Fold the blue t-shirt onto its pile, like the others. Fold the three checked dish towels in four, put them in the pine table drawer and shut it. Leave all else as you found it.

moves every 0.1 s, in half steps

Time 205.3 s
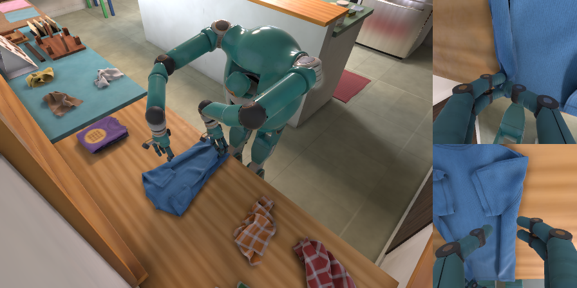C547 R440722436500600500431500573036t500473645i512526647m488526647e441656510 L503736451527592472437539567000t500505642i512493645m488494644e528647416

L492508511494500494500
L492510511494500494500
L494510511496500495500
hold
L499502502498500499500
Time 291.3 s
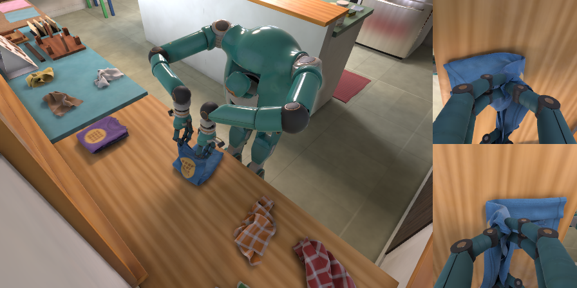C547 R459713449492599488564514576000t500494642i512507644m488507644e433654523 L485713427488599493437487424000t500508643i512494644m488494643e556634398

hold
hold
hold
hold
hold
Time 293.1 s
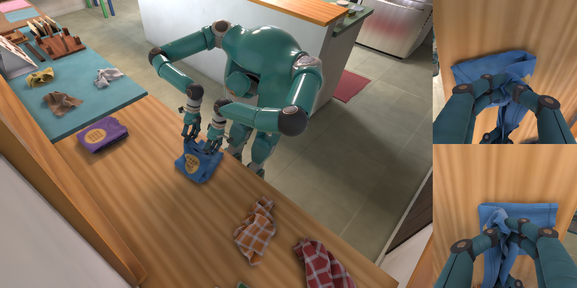C547 R466719459482596479561528574000t500494642i512507644m488507644e431658530 L492719437477596484439473425000t500508643i512494644m488494643e556637398

R519524524492500507500i500484492 L519524524492500507500
R519526524491500509500 L520528522491500509500
R519528524491500509500 L521530525491498509500e485524506
R520532522493502510500 L519530524491500509500e485526508
R516530518493502510500 L516530520493500510500e487530507
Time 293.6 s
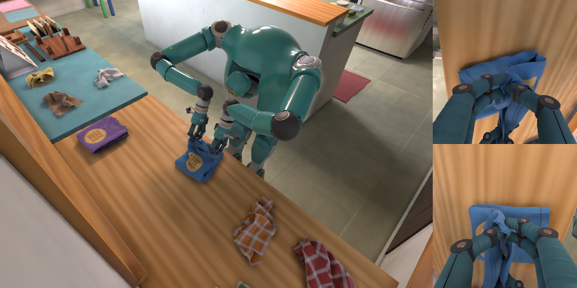C547 R471727465474592471559539571000t500494642i512507644m488507644e432664532 L497727443470592476442462428000t500508643i512494644m488494643e552644399

R515528515492500507500 L515528515493500508500
R509522512494500506500 L509522512494500506500i500516492
R506518510495500504500 L506520510495500504500
R505518507495500504500 L506518506495500504500
R504516505 L504516505
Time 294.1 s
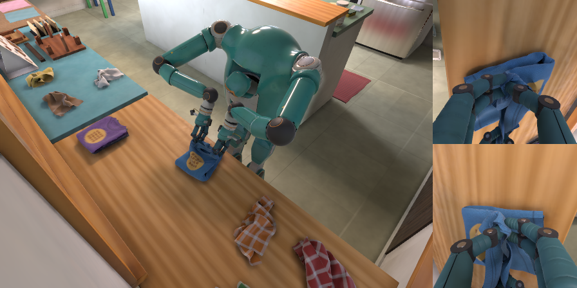C547 R473732468470589466557545569000t500494642i512507644m488507644e433670533 L499733446465589472444456430000t500508643i512494644m488494643e550651401

R504514505498500504500 L503514504498500504500
R504512502498500504500 L504512502496500503500
R502508501
L500502500499500502500
hold
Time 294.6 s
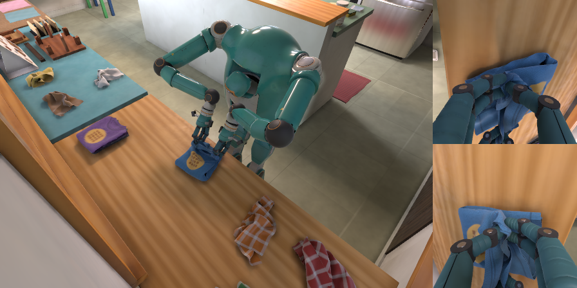C547 R474735468468588466556547569000t500494642i512507644m488507644e434672533 L500735446463588470445454430000t500508643i512494644m488494643e550654401

hold
hold
R498498499501500498500t500520488i500485493m500484492 L500500500502500496500t500479488i500514493m500514493
R498498499502500496500t500519489i500487494m500486493 L498498499505500496500t500481489i500513494m500513494
R499498497503500495500t500513494i500491497m500490496 L496498498505500496500t500486493i500509496m500509496
R499500497505500496500t500500499i500501501m500501500 L498498499505498496500t500499500i500498501m500498501
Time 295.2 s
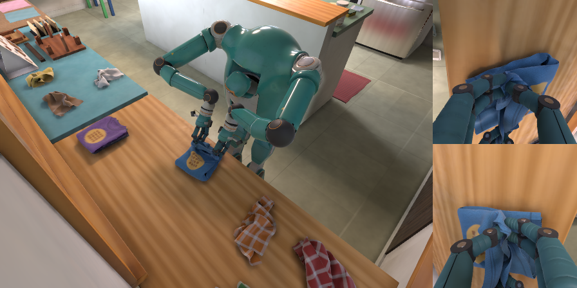C547 R473734468470589467557545569000t500493643i512507644m488507644e433671533 L499734446465590472444456430000t500508643i512494644m488494644e550653401

R496500498505500496500t500491502i500508502m500508502 L498498499505498496500t500508503i500491503m500491503
R496500498506500494500t500489502i500509502m500509502 L499500497506500494500t500510503i500489503m500489503
R497498496506500494500t500487503i500511502m500510502 L497500496506500494500t500512502i500488502m500488502
R497498496505500496500t500493501i500506501m500506501 L497500496505500496500t500505501i500495501m500495501
R497500496505500496500t500496500i500505500m500505500 L496500498506500494500t500504500i500496500m500496500
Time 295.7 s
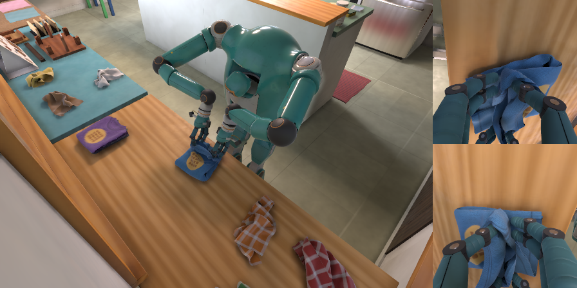C547 R473734467475592471559538571020t500480645i512518647m488517647e433670533 L499734445470592476443463427020t500519646i512482647m488482647e551651400

R496500498506500494500t500497500i500504500m500504500 L496500498506500494500t500503500i500497500m500497500e499486497
R496500498507500492500t500497500m500504500e496488500 L496498495506500494500t500504500i500496500m500496500
R496500495507500492500t500496500i500504500m500504500 L497500494507500492500
R497500494506500494500t500496500i500504500m500504500 L496500495508500493500t500504500i500496500m500496500
R496500495506498494500t500496500i500504500m500504500 L496500495506500494500
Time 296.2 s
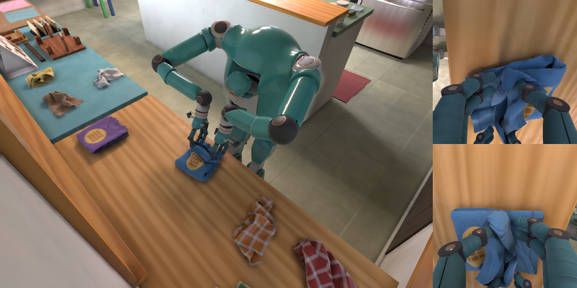C547 R472734466480595477561531573031t500476645i512523647m488523647e432668533 L498734445476596482440471425029t500524646i512477647m488478647e552648400

R496500495507498492500t500496500i500504500m500504500 L496500495506500494500t500504500i500496500m500496500
R496500495507500492500t500496500i500504500m500504500 L496500495507500492500
R497500496506500494500t500497500 L497500496507500492500t500504500i500496500m500496500
R499500497506500494500t500498500i500502500m500502500 L498500499506502494500
R500504500508500493500 L498504499507502492500
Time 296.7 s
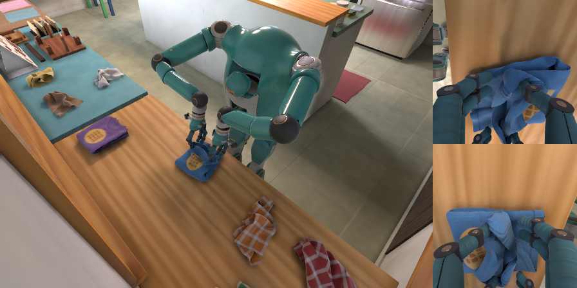C547 R471734466486597481562523575040t500471645i512528647m488528647e432667533 L498734444482598487439479424038t500528646i512473647m488473647e552647400

R500508500509500491500 L498506499509500491500
R500508500510500490500 L500508500510500490500
R501508503510500490500i500499500m500499500 L502508501509500491500t500499500i500501500m500501500
R503504504t500504499i500496499m500496499 L503506504506500494500
R506502506502500496500t500503500i500497500m500497500 L506504506505500496500
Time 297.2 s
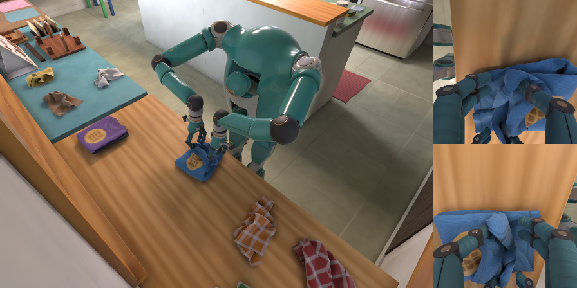C547 R471736466494599490564511576041t500470645i512528647m488528647e432667532 L498736444490599495437490423040t500529646i512472647m488472647e552648400

R507502508502500496500t500508499i500494499m500494499 L507502508t500495499i500504499m500504499
R508502511504500497500t500502500i500498500m500498500 L509500512501500498500t500496500m500504500
R510500515t500505499i500496499m500496499 L512500516502500496500t500491497i500507498m500506498
R514500517501500498500t500511497i500491498m500491498 L512502516t500498500i500503500m500503500
R513502518502500496500t500503500i500498500m500498500 L514502517504500497500t500495499i500503500m500504500e496498503
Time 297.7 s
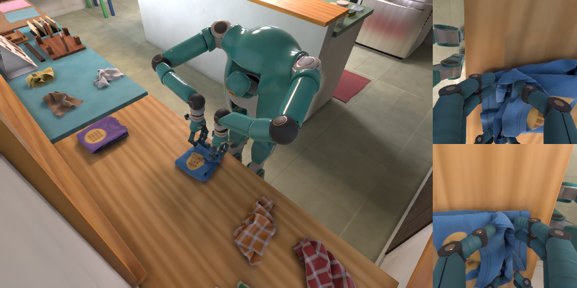C547 R474737469497600492564508576024t500479644i512521645m488521645e432668533 L500737448492600497437493423027t500522644i512478646m488478646e552648400

R513502518t500510497i500492498m500492498 L516500518t500490497i500507498m500508498
R514500517504500497500t500519492i500485495m500485495 L516500518501500498500t500498500i500502500m500502500
R516500518t500521491i500483494m500483494 L516502518502500496500t500492497i500507498m500507498
R516500518t500512495i500488497m500488497 L514500517t500502502i500499501m500499501
R512500516502500496500t500503501i500495500m500495500 L512500516502500496500t500495499i500504499m500504499
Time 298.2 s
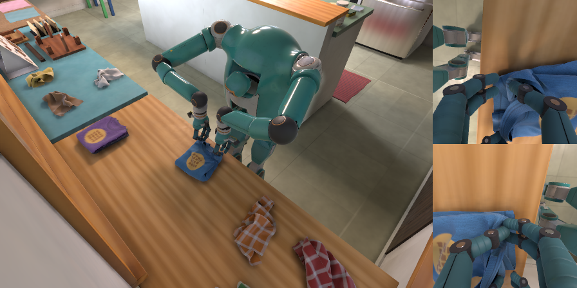C547 R478737474499600494564506576000t500498637i512506641m488506641e432669535 L504737452494600499437496423014t500515643i512483645m488484645e551649400

R512500516t500497502i500500501m500500501 L512500516t500503502i500498501m500498501
R512500516503498499500t500490505i500507503m500507503 L515500515503500499500t500497500i500503500m500503500
R514500517503500499500t500485506i500511504m500511504 L514500517503500499500t500502501i500498501m500498501
R514498517 L514500517t500497499i500502500m500502500
R512498516501500498500t500493503 L512498516501500498500t500504501i500499501m500499501
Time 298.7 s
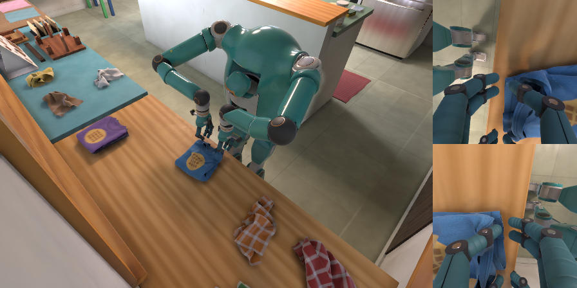C547 R482737478500600495564503577009t500487644i512513645m488513645e432670536 L508737456496600501437498423013t500514644i512484646m488484646e551650400

R511500513t500498501i500502501m500502501 L511498513502500496500t500503501i500500501m500500501
R509500509504500497500 L508498511t500499500m500501500
R505498507t500498500i500502500m500502500e496492498 L505498507501500498500t500495499i500503499m500503499
R503490504 L503492504t500497499i500502499m500502499
R502484501t500496500i500504500m500504500 L502484501t500504501i500498500m500497500
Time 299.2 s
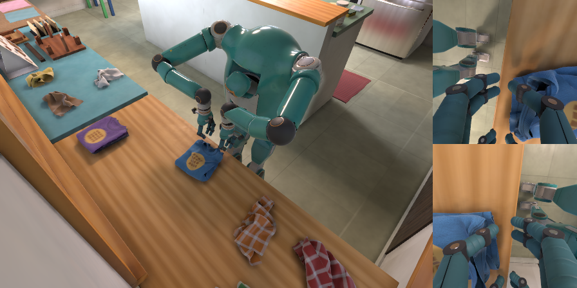C547 R484736481502600497564501577019t500481645i512517647m488517647e431669536 L510736459498600502437500423010t500513644i512485646m488486646e550650401

R500474500 L500474500t500509502i500495501m500494501e501476498
R500468500t500496500i500504500m500504500 L500468500i500495501e502472496
R500464500t500497500i500503500m500503500 L500464500t500507501i500494501m500494501e504472497
R498466499t500496500i500504500m500504500 L498466499t500504500i500496500e505476496
R496466495 L494466494t500505500i500495500m500495500e506474497
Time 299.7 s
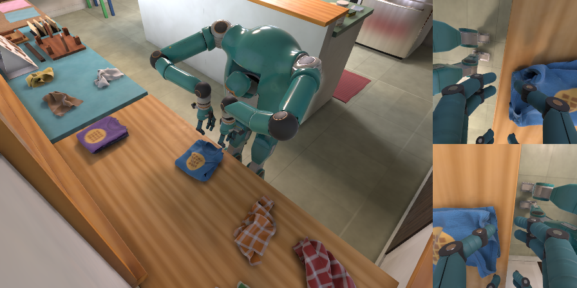C547 R484727481502600497564501577029t500476645i512522647m488522647e430664535 L510727459497600502437500423027t500523646i512478647m488478647e551643400

R491470491t500496500i500504500m500504500 L492470489t500503500e506476497
R484470480 L485470481t500504500i500496500m500496500
R479470472t500496500i500504500m500504500 L479470472t500503500i500496500m500496500
R472468467 L471468466t500504500i500496500m500496500
R471472466 L471472466
